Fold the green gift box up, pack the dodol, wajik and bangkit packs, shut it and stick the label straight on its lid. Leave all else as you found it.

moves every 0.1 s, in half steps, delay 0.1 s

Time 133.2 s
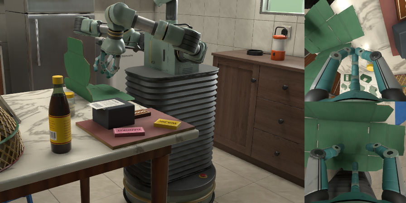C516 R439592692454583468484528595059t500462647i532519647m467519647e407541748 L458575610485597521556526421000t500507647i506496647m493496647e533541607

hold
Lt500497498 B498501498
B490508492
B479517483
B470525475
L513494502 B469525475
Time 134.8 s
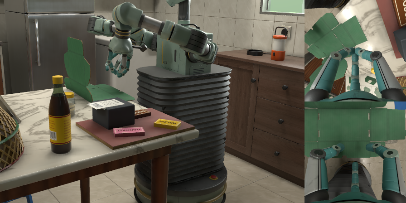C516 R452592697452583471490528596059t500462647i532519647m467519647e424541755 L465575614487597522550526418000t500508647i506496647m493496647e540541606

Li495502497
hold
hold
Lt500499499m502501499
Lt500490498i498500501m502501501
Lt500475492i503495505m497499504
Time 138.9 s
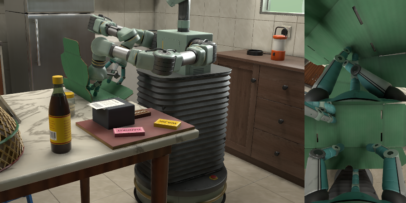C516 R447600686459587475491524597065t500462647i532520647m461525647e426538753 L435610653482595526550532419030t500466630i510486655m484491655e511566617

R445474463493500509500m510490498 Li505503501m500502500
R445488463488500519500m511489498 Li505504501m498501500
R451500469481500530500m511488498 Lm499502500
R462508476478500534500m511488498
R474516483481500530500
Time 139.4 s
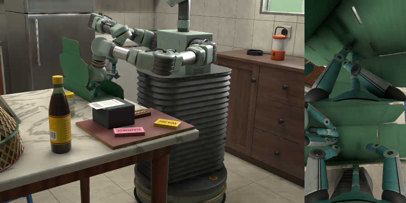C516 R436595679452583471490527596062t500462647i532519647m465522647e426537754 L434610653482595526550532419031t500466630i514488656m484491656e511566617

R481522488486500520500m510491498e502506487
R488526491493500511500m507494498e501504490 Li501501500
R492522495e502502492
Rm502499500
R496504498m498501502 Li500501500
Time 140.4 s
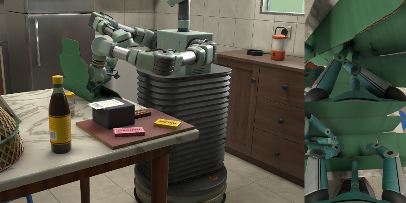C516 R433596677445576466487532594056t500462647i532519647m472515646e427535753 L434610653482595526550532419031t500466630i514488656m484491656e511566617

R541492526519500470500m495504501
R527496519512500481500 Lm498503499
Li498499500
Rm501500499 Lm499504499
Rm502499499 Li500498500
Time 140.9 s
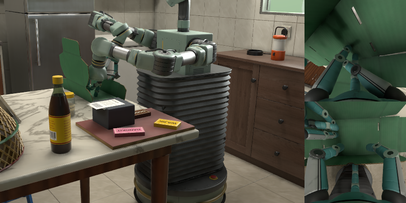C516 R440595682460588476492523597062t500462647i532519647m464521648e426534755 L434610653482595526550532419031t500466630i514488656m484491655e511566617

Rm503499498 Li496501498m498503500
Rm503498499 Li500500499m498503500
Rm503498499 Li501500500
R501496502m503498499
Rm504498499
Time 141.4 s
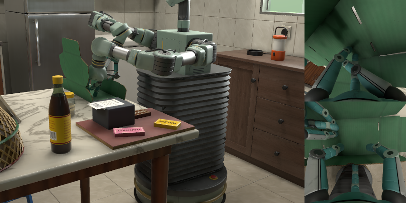C516 R440595682460588476492523597062t500462647i532519647m465520647e426534755 L434610653482595526550532419030t500466630i511488655m484491655e511566617

hold
Rm504498499 Lm498504501
hold
Rm503498499 Lm499505500
Rt500503500i498498500m501499500 Lm500505499
R501502502503500493500t500504499i496497499m504497499 Lm502506498
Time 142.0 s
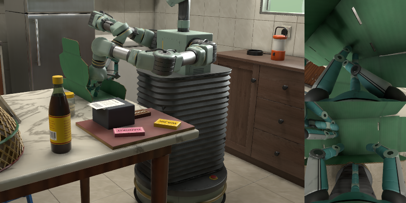C516 R440595682460588476492523597060t500462647i532519647m467519646e426534755 L435610653482595526550532419030t500466630i512488655m484491656e511566617

R503508505510500485500t500509498i488493497m511493498 Lm499505499
R503512505513500478500t500515495i480488492m520488493
R501512506513500476500t500518493i477486489m525486489
R500510504513500476500t500513495i484490492m519489491
R498508504514500477500t500504499i496497498m508496497 Lm500505499
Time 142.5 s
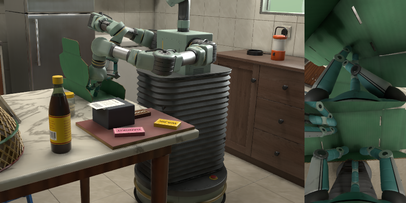C516 R441597683470594481494518598024t500477642i515508640m482510642e425536755 L434610653481595526550532419030t500466630i512488655m484491655e511566617

R499508503514500477500t500504501i498499502m504498501 Lm500506499
R500508504514500477500t500502502i500501503m502500502
R500508504515500475500t500507498i494498499m507496498 Lm501506499
R500508504516500476500t500494505i510507508m488507507
R500508504513500478500t500494505i512508509m490506508 Lm502507499
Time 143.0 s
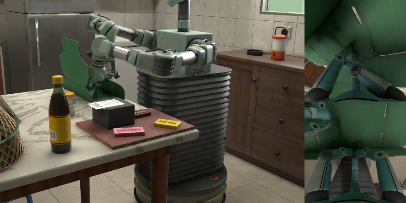C516 R441599684488599492497507600007t500485641i508504639m490505640e425539754 L434610653481595526550532419031t500466630i512488655m484492655e511566617

R501508506510500482500t500495505i511508508m488508507
R502504508507500489500t500503501i501501501m499501501
R502500508t500509498i492496496m508496496
R504500507t500514494i483490490m517490491 Lm501506499
R504498507t500516492i480489488m521488488
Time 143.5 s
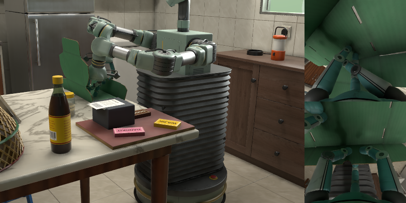C516 R442601685500600500497500600022t500484646i516509646m481511646e425541753 L434610653481595526549532419030t500466630i512488655m485492656e511566617

R504500507t500514492i482490488m520489487
R504498507t500511493i485492489m518490488
R503500505t500508496i488494493m514493492
Rt500509496
R500500504m515493492
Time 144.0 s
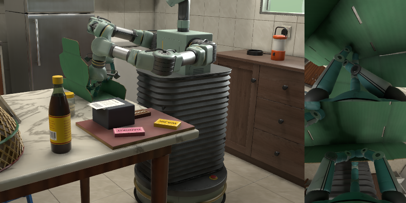C516 R443601686500600500497500600001t500493642i507502641m490504642e424541754 L434610653481595526549532419030t500466630i512488655m485492656e511566617

R499502505t500512493i485493490m518492488
R499508505t500514491i482491487m520490485 L505498501
R498512504t500516490i480491486m522489484 L509476499
R499518503t500517490i480490486m523489484 L517454490502500496500
R500520504t500516490 L526436477m501500500
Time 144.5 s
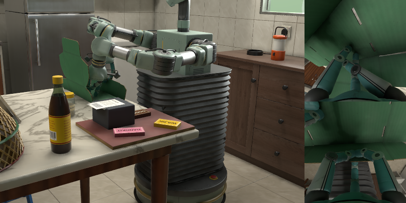C516 R443601686500600500497500600000t500493642i506501641m490504642e424541754 L435609653483595526550531419029t500466630i512488655m484495655e511565617

R500522504 L545434454507500503500m500496500
L561440435508502505500m500495501
L571458413513500506500
L571478401515500510500m499498500
L564500392519500512500
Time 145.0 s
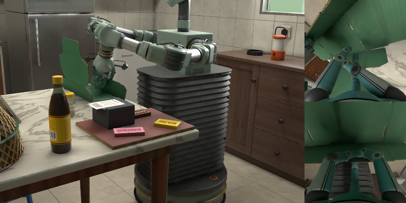C516 R443602686499600499497501600000t500494642i506502641m490504642e424542754 L445596642481593531549536421030t500466630i512488655m485492656e523559609

L553514389518500515500
Rm522488484 L518526394514498520500
L475532403508496528500
L431536420500494531500
L406536440494494525500
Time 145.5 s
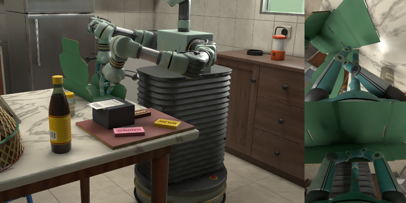C516 R443602686499600499497501600000t500494642i506502641m490504642e424542755 L453599618468585541543552426030t500466630i512488655m485492655e539566603

L392532476493494516500
L388526511493496509500
L399518537
L415510549
L445504537
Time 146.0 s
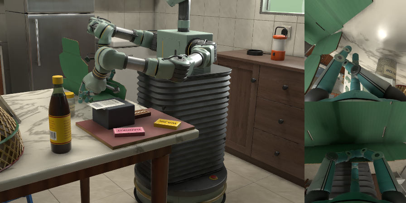C516 R443602686500600499497501600000t500494642i506501641m490504642e424542754 L430606613456582538539555426030t500466630i512488655m485492655e523570609

L474500523500500500500
hold
hold
hold
R498520504502498499500 L519500512500494500500
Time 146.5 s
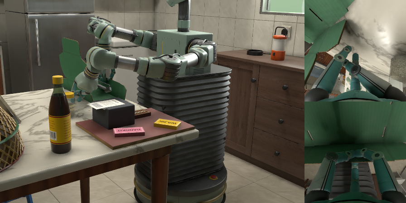C516 R443602686499600499497501600000t500494642i506501641m490504642e424542754 L423607618456582538539555426030t500466630i512488655m485492655e516569613

R497520502502496499500 L540500520501492497500
R494520501502496499500 L563500520502492496500
R494520501502496499500 L570498516
R494520501502496499500 L572502522501500497500
R494520501502496499500m522489485 L567502537498500497500
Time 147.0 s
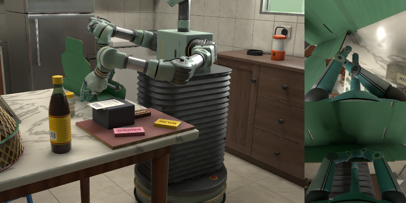C516 R442602686500600499495501600000t500494642i506502641m491504641e424542754 L434607621456582536543555428030t500466630i512488655m485492655e527572608

L555502553496500498500i501500500
L544502565493500497500
L525502573490498499500
L509504581487498498500i505499501
L487504580485498498500
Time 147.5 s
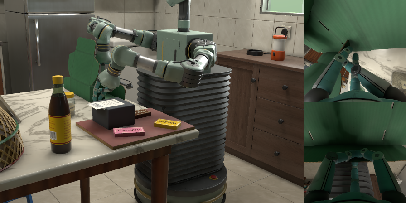C516 R442602686500600499493501600000t500494642i506502641m491504641e424542754 L444608633456584532545551426028t500466630i510489655m485492655e538574604

L470502579484498496500i502499501
Ri480490485 L458498562479498492500
L452496545477496488500i499500500
L450496530475496485500
L457496521478496487500
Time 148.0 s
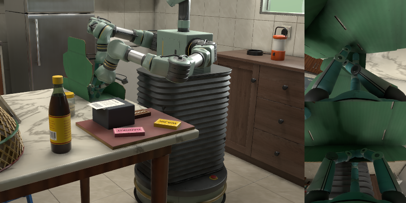C516 R442602686500600499493501600000t500494642i506502641m491504641e424542754 L438609646461590518549537421029t500467630i514487656m486494654e526570608

L490498506493500497500
L525500487511502507500m498498501
L554502461526504517500m498498501
R499520503503500501500 L563500441532504518500
L568496427524504513500
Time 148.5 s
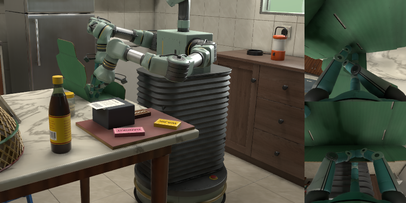C516 R442602686500600499493501600000t500494642i506502641m491504641e424542754 L440609644459589521547540422030t500466630i513488655m485492655e525570608

L569488421515504505500
L581482437503502498500m500501500
L593478461498500492500
L606476490493500488500
R499520505 L609476511492500486500
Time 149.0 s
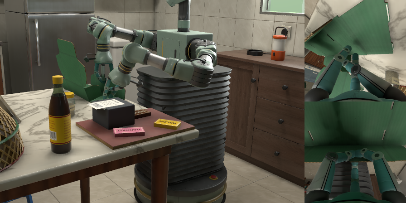C516 R442602685500600499493501600000t500494642i506502641m491504641e424542754 L458606631458586528546547424030t500466630i513488655m485492655e547573601

L605486535487500487500
L594498556487500489500
L572508578486498492500
L547514591488498496500
L510514590
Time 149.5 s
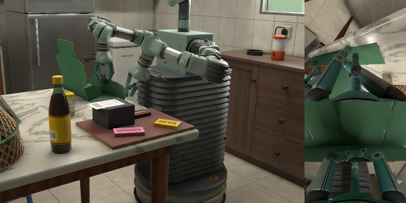C516 R442602685500600499493501600000t500494642i506502641m491504641e424542754 L479605641464591519550536421030t500466630i513488655m485492655e561568599

L480512575
L458508532504502500500
L452504489507502500500
L448502459514502501500
L443500452519502500500
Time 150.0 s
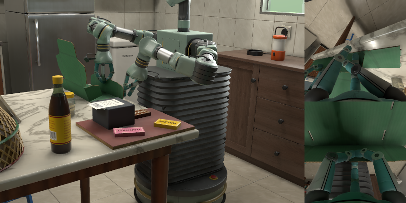C516 R442602685500600499493501600000t500494642i506502641m491504641e424542754 L474608649465592520549536421030t500466630i513488656m485492655e551570600

L435502465524504497500m499500500
L429504482526506494500
L425506507527508486500
L427508525525508480500m497499501
L434506542519508473500m499499500
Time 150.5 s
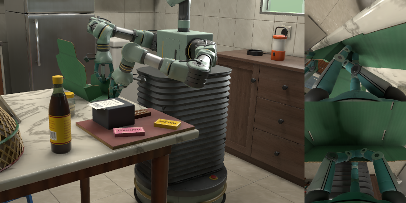C516 R441602685500600499493501600000t500494642i506502641m491504641e424542754 L459609645471588539549548427030t500466630i513488656m485492655e543574602

L445502552511508468500
L463496555497506467500
L481496553487506470500
L495494550480504475500
L500494547480504479500
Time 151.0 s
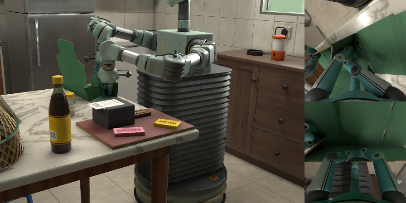C516 R441602685500600499493501600000t500494642i506502641m491504641e424542754 L450609656495591541555537425029t500466630i512489655m485492655e521569610

L502496534486502485500i501497500
Lm501501500
Li503497501m500501500
Lm501501500
hold
L500498500501500502500i506498501
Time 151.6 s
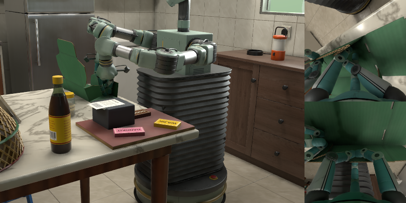C516 R442602686500600499493501600000t500494642i506502641m491504641e424542754 L451609660503594534557527422028t500466630i510488655m485492655e513564615

L500488488503500510500m500501500
L500478472509498518500i507497502
L505462457511496526500i506498501
L509450453510494529500i504499501
L515432459507496524500i502501500
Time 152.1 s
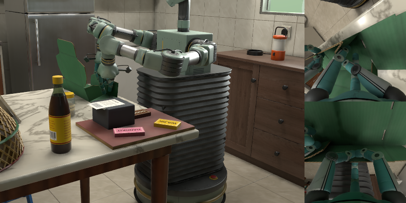C516 R442602686500600499493501600000t500494642i506502641m491504641e424542754 L450604655492592539554537424032t500466630i515486656m485493655e519565612

L520420467503498517500
L529416478498508515500i499501500
L537424485491516517500i497501500
L541446487486524523500m500499500
L541466487484528524500i497501499
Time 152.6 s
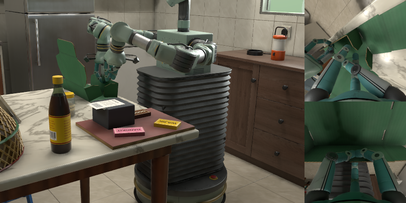C516 R442602686500600499493501600000t500494642i506502641m491504641e424542754 L456588649479590539544544422031t500466630i516487656m485493655e530560606

L541482487482530525500i499500499
L539486488482530525500
L539488488482530525500i500499500
L538488489483530526500
L535488488483532526500i499500500
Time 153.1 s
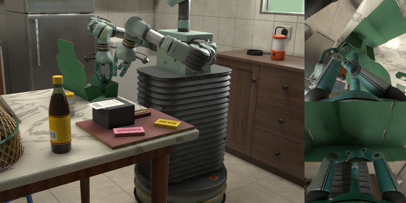C516 R442602686500600499493501600000t500494642i506502641m491504641e424542754 L465584645470590532517538409030t500466630i513487655m485492655e542558602

L532490488483532526500
L528492485484530524500
L524492486484530524500
L520494486482530525500
L515496486483530526500
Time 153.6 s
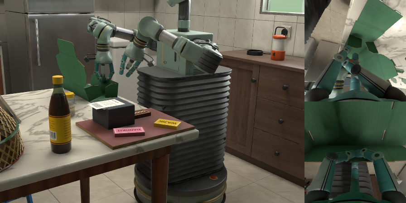C516 R442602686500600499493501600000t500494642i506502641m491504641e424542754 L472582642459586530487527405030t500466630i513487655m485492655e554559600

L514496485483530526500
L511496484483530526500
L510496482482530525500
L508498481482530525500
L506498483483530526500
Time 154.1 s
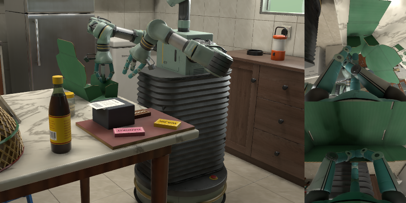C516 R442602686500600499493501600000t500494642i506502641m491504641e424542754 L474581638449581529461509408030t500466630i513487655m485492655e564561599

L506498483483530526500
L506498483485530525500
L505498481482530525500
L505498481483530526500
L506498483483530526500
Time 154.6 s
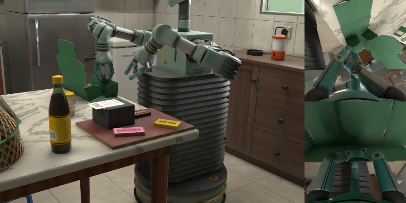C516 R442602686500600499493501600000t500494642i506502641m491504641e424542754 L475581633441574532441487420030t500466630i513487655m485492655e572564599

L506498483483530526500
L504498484482530525500
L504498484486526523500
L504498488488522519500
L503498493493514511500
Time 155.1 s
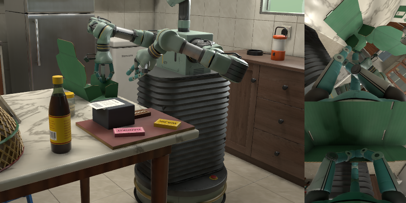C516 R442602686500600499493501600000t500494642i506502641m491504641e424542754 L477581629435566538429466438030t500466630i513487655m485492655e579567600

hold
L498498501
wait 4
L498498501
hold
hold
hold
Lt500501500i501500500m499500500
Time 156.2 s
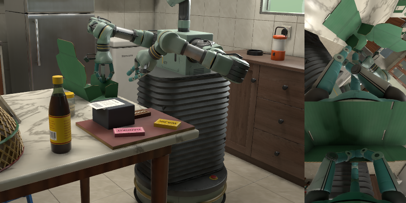C516 R442602686500600499493501600000t500494642i506502641m491504641e424542754 L477581628434564539428462442030t500466630i513487655m485492655e581568600

Lt500514511i509496502m491495502
Lt500545524i528486501m473484501
Lt500576525i546477496m455474496
Lt500596507i545478492m457475492
Lt500576495i532485492
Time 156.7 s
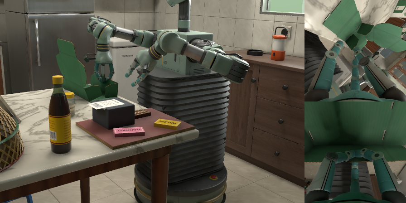C516 R442602686500600499493501600000t500494642i506502641m491504641e424542754 L477581628434564539428462442064t500518656i543473656m456475656e581568600

Ri481491485 Lt500550489i520491492m481489492
Rt500515490 Lt500519493i511495495
Rt500514490i481492486 Lt500508496m494496497
R498516504 L499502503t500498499i500500499m501500499
R497506502503498498500i481491486 L499514503t500489498i491505499m509505499
